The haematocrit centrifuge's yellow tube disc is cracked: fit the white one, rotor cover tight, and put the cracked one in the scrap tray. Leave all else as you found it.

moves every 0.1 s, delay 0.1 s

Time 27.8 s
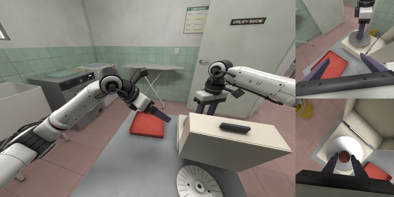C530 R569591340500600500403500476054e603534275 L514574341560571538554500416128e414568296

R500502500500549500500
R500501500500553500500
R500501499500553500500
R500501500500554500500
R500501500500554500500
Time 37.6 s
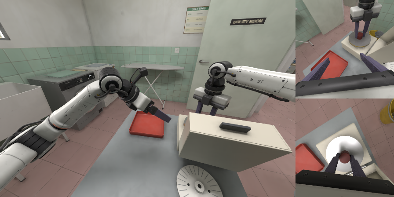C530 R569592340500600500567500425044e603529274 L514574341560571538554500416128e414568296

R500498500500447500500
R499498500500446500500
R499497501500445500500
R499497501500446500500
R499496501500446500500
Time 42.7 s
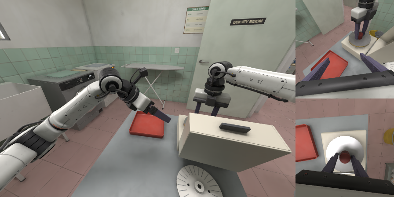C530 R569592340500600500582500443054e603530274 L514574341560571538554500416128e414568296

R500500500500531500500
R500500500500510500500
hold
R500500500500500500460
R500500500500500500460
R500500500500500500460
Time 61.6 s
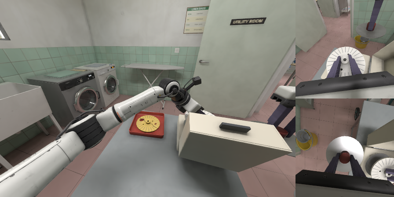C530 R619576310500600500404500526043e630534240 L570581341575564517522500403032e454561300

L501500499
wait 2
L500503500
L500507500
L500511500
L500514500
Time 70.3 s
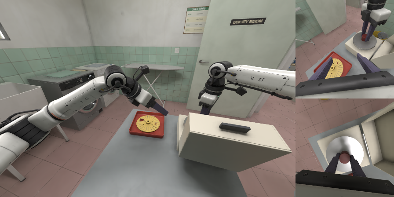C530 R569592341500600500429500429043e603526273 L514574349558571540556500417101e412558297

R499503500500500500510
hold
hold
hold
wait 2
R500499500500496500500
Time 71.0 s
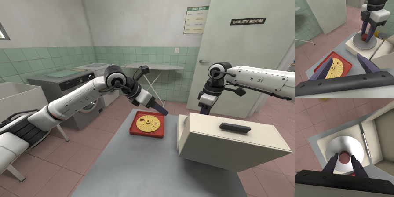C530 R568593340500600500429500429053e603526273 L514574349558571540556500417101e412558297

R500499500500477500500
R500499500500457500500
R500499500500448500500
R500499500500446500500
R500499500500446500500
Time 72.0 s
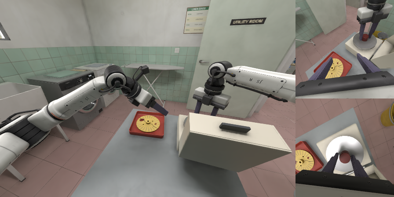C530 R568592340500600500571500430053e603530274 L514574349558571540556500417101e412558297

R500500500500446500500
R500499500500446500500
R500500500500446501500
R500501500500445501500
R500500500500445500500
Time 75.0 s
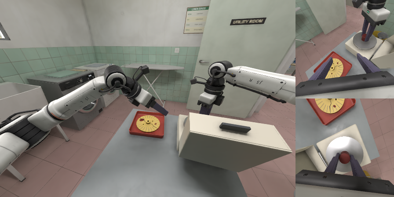C530 R569592341500600500583500556044e603531274 L514574349558571540556500417101e412558297

R499501499500554500500
R499501499500554500500
R499501499500554500500
R499501499500554500500
R498501499500554500500e499494499
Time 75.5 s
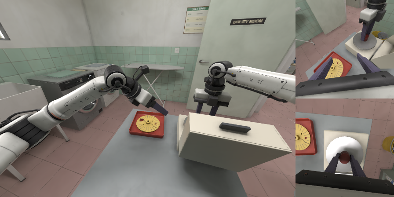C530 R569592341500600500590500457044e603530274 L514574349558571540556500417101e412558297

R498501499500554500500
R498501499500554500500
R498501499500554501500
R498501499500554501500
R498501500500554501500
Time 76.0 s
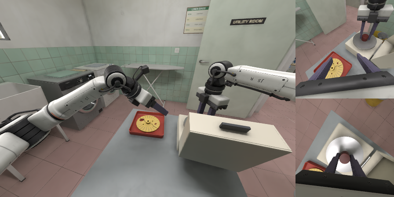C530 R569592340500600500508500400044e603528274 L514574349558571540556500417101e412558297

R498501500500554500500
R498502500500550500500
R498501500500531500500
hold
hold
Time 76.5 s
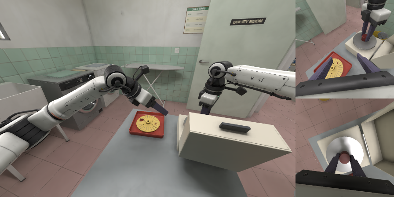C530 R569592340500600500427500432044e603527274 L514573349558571540556500417101e412558297

hold
R498501500500499500510
R498501500500499500509
hold
hold
R500500501500487500500
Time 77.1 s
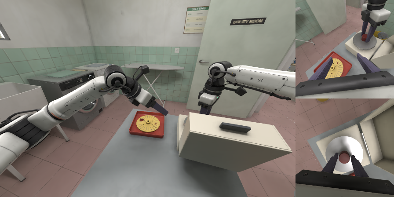C530 R568592340500600500427500432054e603527274 L514574349558571540556500417101e412558297

R500499500500465501500e501499499
R500499500500451501500
R501499500501446500500
R501500500501445500500
R500500500500445500500
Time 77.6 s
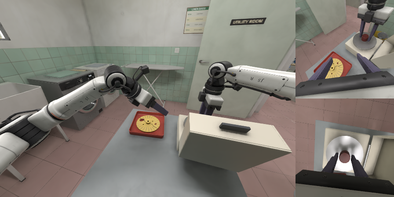C530 R569592340500600500484500401053e603528273 L514574349558571540556500417101e412558297

R500500500500446499500
R499500500500446500500
R500501500500445500500
R500501500500445500500
R500500500500445500500
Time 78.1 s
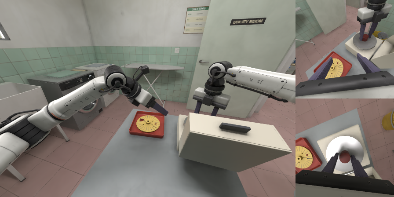C530 R569592340500600500577500436053e603530274 L514574349558571540556500417101e412558297

R500500500500445500500
R500500500500446500500e499499501
R500500500500446500500
R500499501500445501500
R500500500500445501500
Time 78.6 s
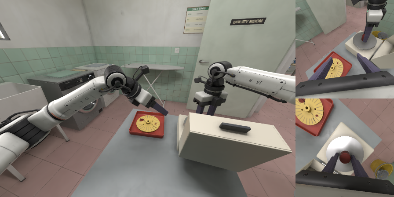C530 R569592340500600500594500534053e603531274 L514574349558571540556500417101e412558297

R500501500500446500500
R500500500500446500500
R500500500500445500500
R500500500500445500500
R500500500500445500500
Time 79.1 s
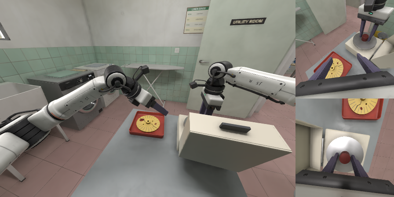C530 R569592340500600500517500598053e604533274 L514574349558571540556500417101e412558297

R500500500500445500500
R500500500500458500500e499498501
R500500500500480500500
hold
hold
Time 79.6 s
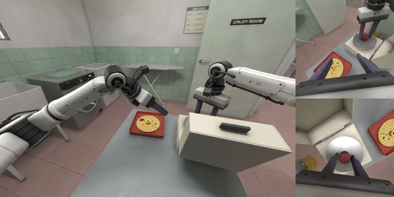C530 R569592340500600500441500581053e604533274 L514574349558571540556500417101e412558297

R500500500500501500460
R500500500500501500460
R500500500500500500460
hold
hold
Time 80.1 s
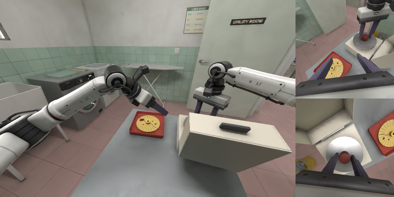C530 R568592340500600500441500581053e604533274 L514574349558571540556500417101e412558297

R500500500500500500460
R500500500500500500490
R500500500500500500490
R500500500500513500490
R500500500500535500500
R500500500500549500500
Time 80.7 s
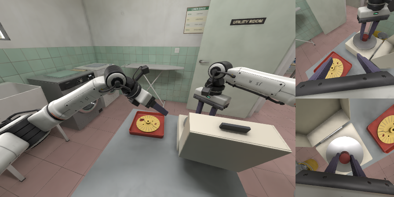C530 R569592340500600500454500589044e604533274 L514574349558571540556500417101e412558297

R500500500500553500500
R500500500500554500500
R500500500500554500500
R500500499500554500500
R500500499500554500500e500495499
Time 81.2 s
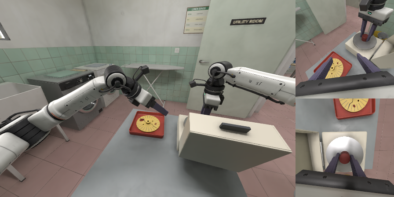C530 R569592341500600500552500585044e603533274 L514574349558571540556500417101e412558297

R500500499500555500500
R500500499500555500500
R499501499500554500500
R499501499500554500500
R499501499500554500500
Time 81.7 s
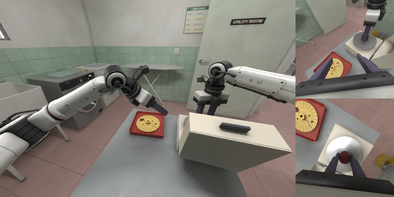C530 R569592341500600500600500498044e603531274 L514574349558571540556500417101e412558297

R499501499500554500500
R499501499500554500500e499495500
R498501499500554500500
R498501499500554500500
R498501499500554501500
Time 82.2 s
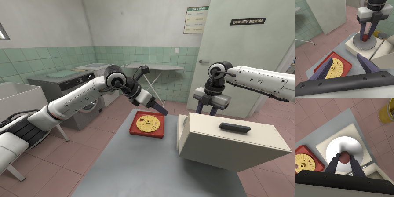C530 R569592341500600500548500412043e603529274 L514574349558571540556500417101e412558297

R499501499500554501500
R499501500500554501500
R499501500500554500500e498493499
R499501500500554500500
R499501500500542500500
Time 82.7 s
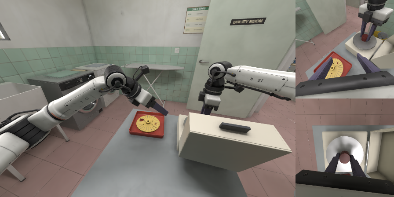C530 R569592341500600500449500414043e603527274 L514574349558571540556500417101e412558297

R499501499500519500500
R499501499500504500500
hold
hold
R499501500500500500510
hold
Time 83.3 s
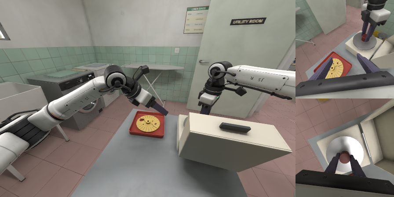C530 R569592340500600500427500431043e602526273 L514574349558571540556500417101e412558297

hold
hold
R500500500500499500500
hold
R500500500500487500500
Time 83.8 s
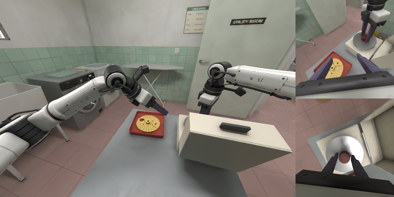C530 R568592340500600500427500431053e602526273 L514574349558571540556500417101e412558297

R500499500500466500500
R501499500500451500500
R501499500500446500500
R500500500500445500500
R500500500500445500500
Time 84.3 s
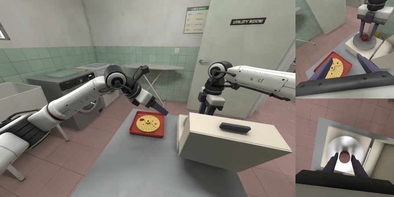C530 R569592340500600500495500400053e603528274 L514574349558571540556500417101e412558297

R500500500500446500500
R500500500500446500500
R500501500500445500500
R500500500500445500500
R500500500500446500500
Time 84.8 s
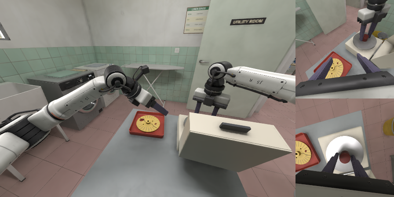C530 R569592340500600500584500445053e603530274 L514574349558571540556500417101e412558297

R500500500500446500500e500500500
R500500500500445501500
R499500500500445501500
R500500500500446500500
R500500500500446500500
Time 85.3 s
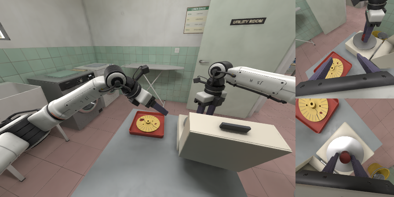C530 R568592340500600500590500544053e603531274 L514573349558571540556500417101e412558297

R500500500500445500500
R500500500500445500500
R500500500500446500500
R500500500500446500500e500499500
R500500500500445500500
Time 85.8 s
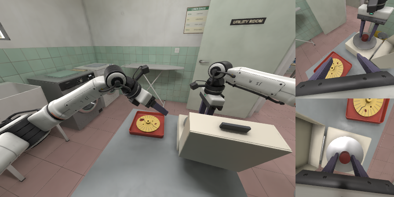C530 R568592340500600500507500600053e604533274 L514573349558571540556500417101e412558297

R500500500500445500500
R500501500500458500500
R500500500500480500500
hold
hold
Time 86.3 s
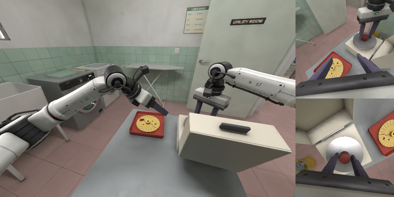C530 R568592340500600500441500581053e604534274 L514574349558571540556500417101e412558297

R500500500500501500460
R500500500500501500460
R500500500500500500460
R500500500500500500460
R500500501500500500490
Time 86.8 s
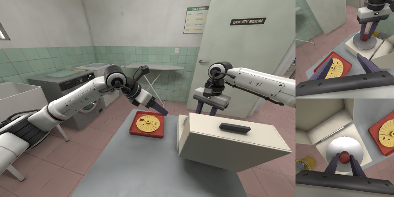C530 R568592340500600500441500581044e604534274 L514574349558571540556500417101e412558297

R500500501500500500490
R500500501500512500490
R500500501500533500500
R500500501500547500500
R500500500500552500500
R500500500500552500500
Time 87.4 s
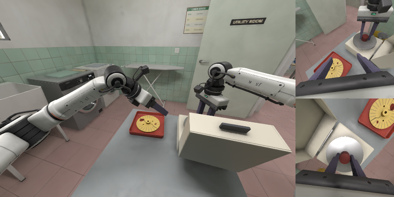C530 R568592340500600500490500600044e604534275 L514574349558571540556500417101e412558297

R500500500500552500500e499495500
R500500500500552500500
R500500499500551500500
R500500499500551500500
R500500499500552500500
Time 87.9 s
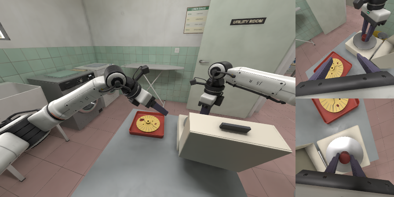C530 R569592341500600500578500562044e603532274 L514574349558571540556500417101e412558297

R500501498499552500500
R499501498499551500500
R499501498499551500500e499495499
R499501498499552500500
R498501498499552500500
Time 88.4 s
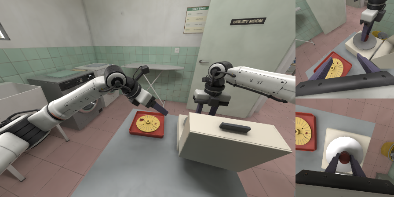C530 R569592341500600500595500468044e603530274 L514574349558571540556500417101e412558297

R498501498500551500500
R498501498500551500500
R498501498499551501500
R497501499499551501500
R497501499500552501500
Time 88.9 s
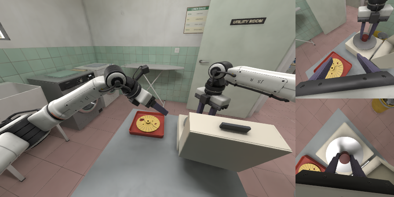C530 R569592341500600500525500403044e603529274 L514573349558571540556500417101e412558297

R497501499500552501500
R497501500500551501500e499494499
R497501500500539501500
R498501500500519500500
hold
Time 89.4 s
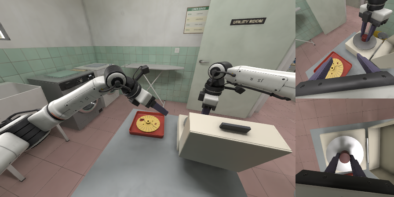C530 R569592341500600500445500416044e603527273 L514574349558571540556500417101e412558297

hold
R500501499500512500500
R500501499500521500500
R500501499500515500500
hold
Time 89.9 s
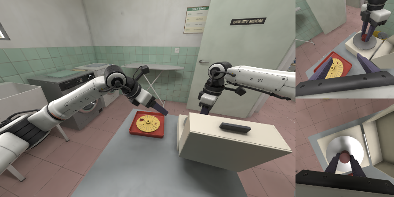C530 R568592341500600500430500428044e602527273 L514574349558571540556500417101e412558297

hold
R500501498499502500515
hold
hold
hold
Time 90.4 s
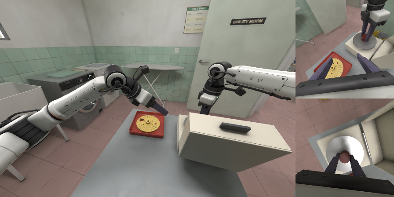C530 R568593341500600500429500430045e602527273 L514574349558571540556500417101e412558297

hold
hold
R501496500500500500540
R501479500500500500540
R503463500501499501540
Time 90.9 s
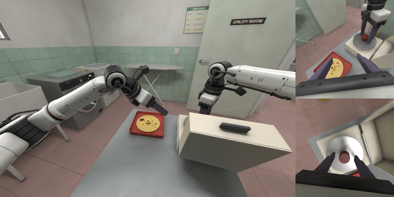C530 R569591340500600499428500430091e602527273 L514574349558571540556500417101e412558297

R511465497503496505530
R521477494504493510500
R527485493505491512500
R529488493506490513500
R529489492506490513500
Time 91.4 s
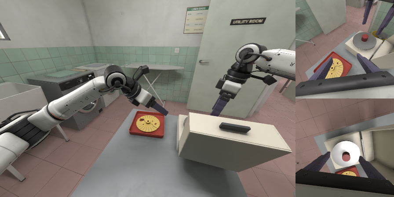C530 R578576338485599506437495422128e611524265 L514574349558571540556500417101e412558297

R529490491506490514500
R529489491505490514500
R528490492505491512500
R517493495504495507500
R505498498
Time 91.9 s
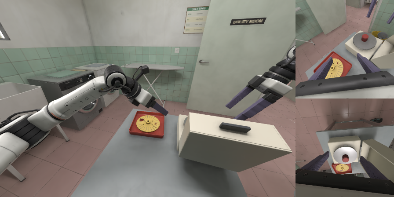C530 R594571333460591512454491412128e622530254 L514574349558571540556500417101e412558297

hold
hold
hold
hold
hold
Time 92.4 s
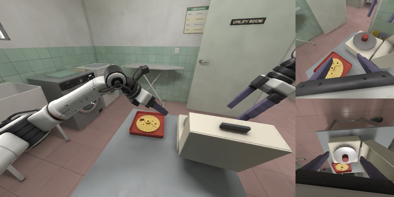C530 R594571333460591512454491412128e623530253 L514574349558571540556500417101e412558297

hold
hold
hold
hold
hold
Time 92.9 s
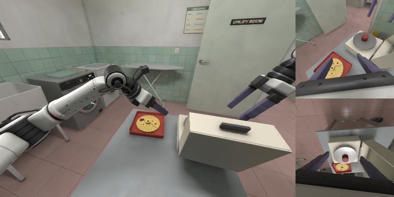C530 R594571333460591512454491412128e623530253 L514574349558571540556500417101e412558297

done
